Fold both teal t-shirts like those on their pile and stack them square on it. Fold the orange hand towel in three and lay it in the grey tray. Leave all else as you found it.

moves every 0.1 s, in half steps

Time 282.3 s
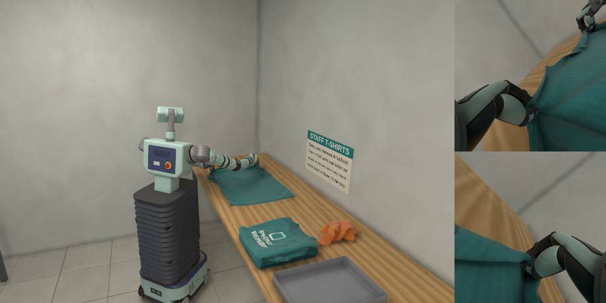C518 R564736864521590537527458587000t514536602i518546605m503543603e514696763 L470736834524592531480536409000t514461602i519453605m504454603e387704830

L498496499
hold
hold
hold
R496494499
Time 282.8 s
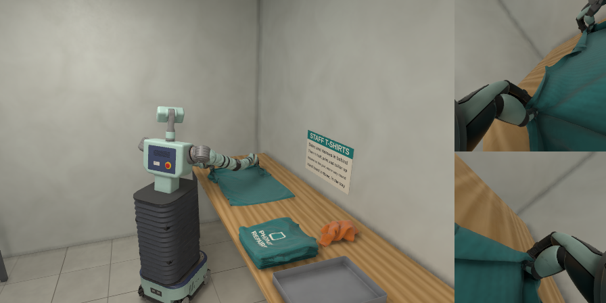C518 R564736864521590537527458587000t514536602i518546605m503543603e514696764 L470736834524592531480536409000t514461602i519453605m504454603e387704830

hold
R496496499
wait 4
Rm501496499
Rt501511496i499489496m501498500 Lt501492497i498509496m500503499
Rt500501500i500497499m500503501 Lt499503501i498502499m500498501
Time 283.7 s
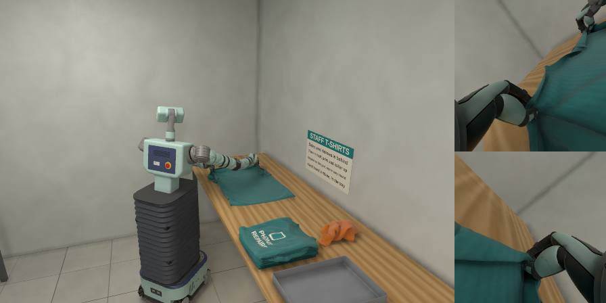C518 R564736864521590537527458587000t514536603i518546605m504544604e514696764 L470736834524592531480536409000t514461602i519453605m504454604e387704830

R495492497t499492502i500505500m500508501 L498496499t499511503i498496501m500495502
Rt499493502i500503500m500506501 L498494499t499512503i499497500
R495492497t499487502i500509500m500510501 Lt499515502i499492500m499492501
R495492497t500495501i500503500m500503501 L498494499498500501500t500506501i500497500m500498500
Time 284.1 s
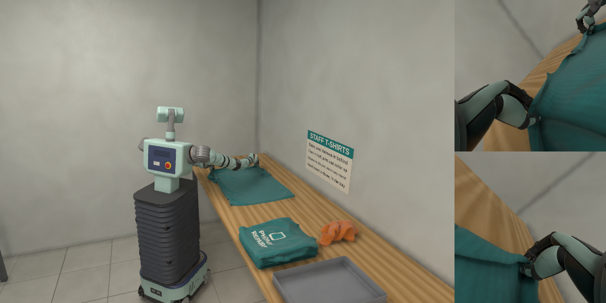C518 R564735864521590537527458587010t513529605i518551606m504551605e514696764 L470735834524592531480536409011t513472605i518449605m504449605e387704830

R496492499498500501500t500493500i500506500m500506500 L496494501496500501500t500507500i500494500m500494500
R494490502496500501500t500499500i500501500m500501500 L495494505494500500500t500501500i500499500m500498500
R490484503494498502500t500494500i500506500m500506500 L495488512492500500500t500506500i500493500m500493500
R487474499493500504500t500499500i500501500m500501500 L497478518490500503500t500501500i500498500m500498500
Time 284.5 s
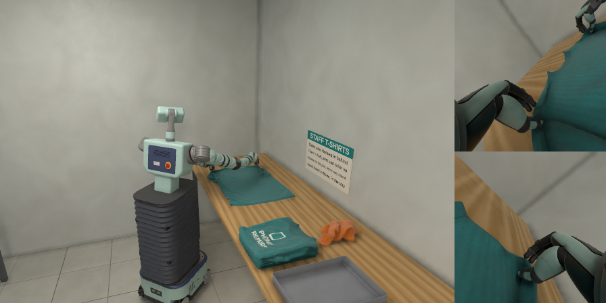C518 R564734865520591535527460588020t512523605i518556606m504556605e514694765 L470734835524593527480532407022t512478605i518444605m504444605e386703831

R486462494493500504500t500495500i500505500m500505500 L494468516491502505500t500506500i500494500m500494500
R484456488494500502500m500503500 L490464509493506504500t500501500i500499500m500499500e493478521
R479454483493500504500 L488460508495508504500t500505500i500496500m500496500e492476523
R476458480491498505500t500499500i500501500m500501500 L488458508495508505500t500501500i500499500m500499500e491478519
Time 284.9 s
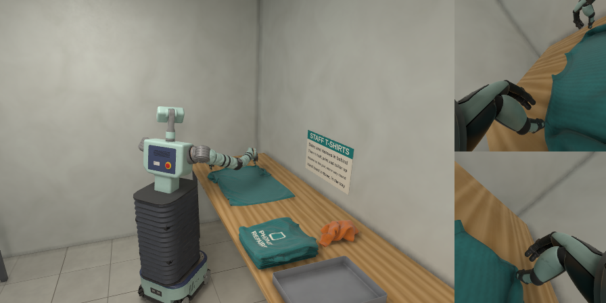C518 R561726863517594530528466590029t512519605i518560606m504560605e517693761 L469727838522596520475525406029t512482605i518440605m504440605e384699835

R474476474491498507500 L483460513495506505500t500503500i500497500m500497500e488480518
R474490468491498507500t500501500i500498500m500498500 L479464514497506505500e484480519
R475498461490496507500 L477470515497506505500t500502500i500498500
R476500459490496509500t500503500i500497500m500497500 L477474515497504505500
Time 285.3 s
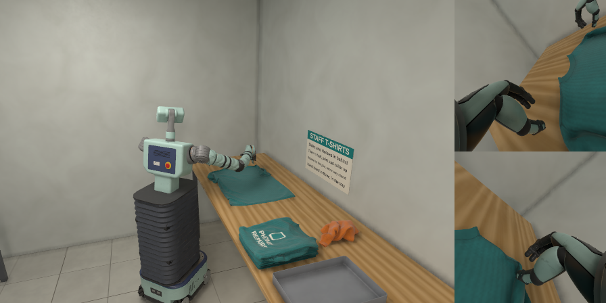C518 R555724856513596523528474592027t512519605i518559606m504559605e520695755 L465720841519597516470522407035t512484605i518437605m504437605e381695839

R478504458492496508500t501506499i500497499m500499499 L475480513499504504500
R480506458492494508500t500503500i500497500m500497500 L473480514499504504500m500499500
R478508458492494508500t500505498i500496499m500498499 L469480515497506505500
R477510463491496507500t500501500i500499500m500499500 L466478518497506505500
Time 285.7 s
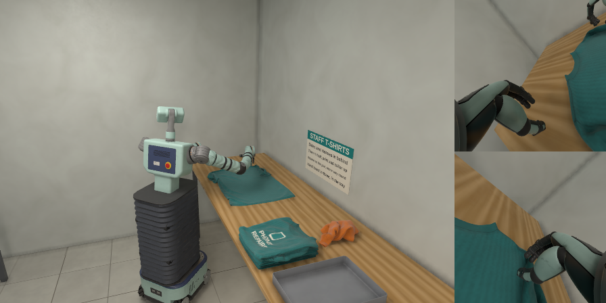C518 R551726846506598518526481595020t513524604i518556605m504556605e522697747 L459716844516598514465519408036t512485605i518436605m504436606e375693842

R480512472491496505500t500502500i500499500 L461480517498504507500
R481516484491494505500t501507499i500496499m500498500 L459480518498504507500
R482522497491494505500t500502500i500497500m500496500 L459482516496504509500
R484528502492496502500t500503499m500499500 L456484514496504509500e467480515
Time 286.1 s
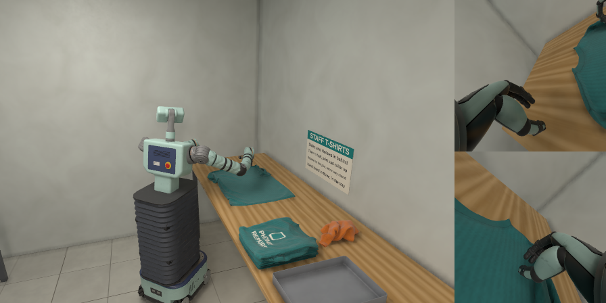C518 R547730843503599511523489597012t513529604i518552604m504555605e523698745 L450712848511599512461515409036t512485605i518436605m504436606e368691846

R485530506494498502500t499499501i500501501m500499501 L456486514496504509500
R486526510494498502500t500499500m500500501 L454486513496502509500
R484518517t500505499i500496499m500498499 L453488511498502507500
R482508524t500500501i500498500m500497500 L455492508497504505500
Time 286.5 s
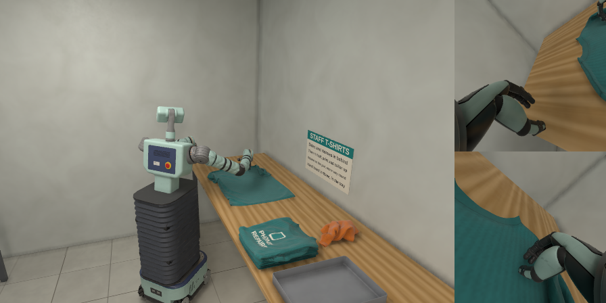C518 R544737845501600507522493597012t513528604i518552605m504553605e520699748 L440710851505599509458511410036t512485605i518436605m504436606e359687848

R480500533502498499500t500504499i500497499m500498499 L462494506
R482496538504498499500t501510497i500493498m500496499 L470494504498502501500
R480496541506500498500t500498500i500501500m500499500 L476494503498502501500
R481494543506502498500 L478496504498502501500
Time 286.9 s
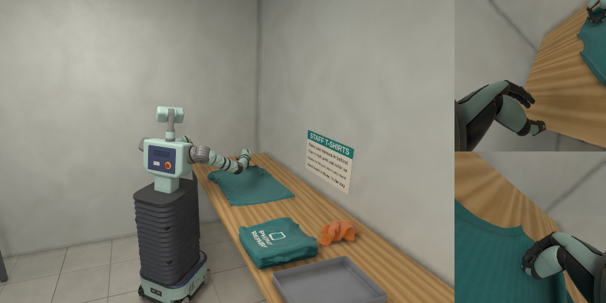C518 R540737854501600509521490597001t514535602i518547604m504550604e517699756 L433709852504600508456509411036t512485605i518436605m504436606e352686849

R483494542505500496500 L480496501
R480496541506500498500 L480496501498502501500
R480496541506500498500 L480496501
R482494540506500498500 L477494500
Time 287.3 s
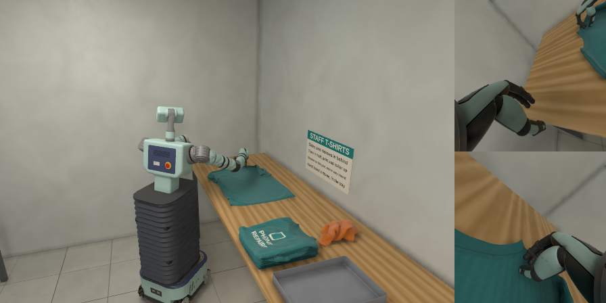C518 R537737864503599513521487597010t513528604i518551605m504551605e512698764 L429709853504600506455508411036t512485605i518436605m504436606e347686849

R480492539 L471494500499500502500
R477486536504502499500t500499500i500501500m500501500 L465494501
R478472527503504497500 L467494501498500501500
R479460520503506497500t500498500i500502500m500502500 L471494500496500501500
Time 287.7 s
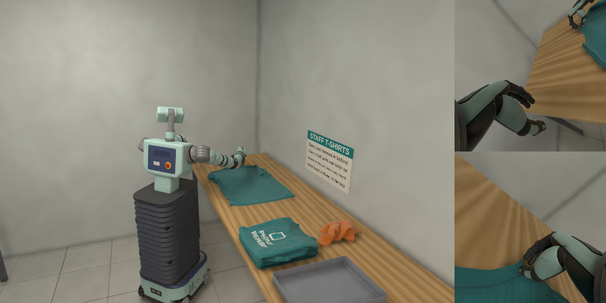C518 R532734872503599516522484596011t513527604i518552605m504551605e508695771 L422708854503600505455506411036t512485605i518436605m504436606e340684848

R481456514502506499500 L475494499
R483454507502506499500t500498500i500502500m500502500 L479494500499500502500
R485452504502506499500m500502500 L479494500
R488454501500506500500t500498500 L479494500498500501500
